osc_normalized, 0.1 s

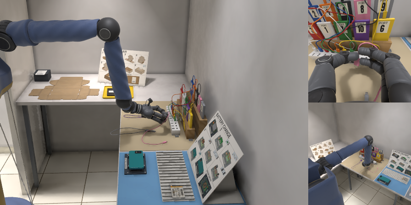R 261 -1098 103, 35 -87 -34, -94 -32 -15, 0, tips 0 -13 158, 15 5 160, -15 10 159. Base. Camera -1539 -1181 1012, 91 8 -42, 10 -99 3

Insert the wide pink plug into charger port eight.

[0.025, -0.036, -0.001, -0.144, 0.066, 0.022, 1.00, 0.000, 0.000, 0.000, 0.000, 0.000, 0.000, 0.000, -0.009, -0.004, 0.000, 0.000, 0.000]
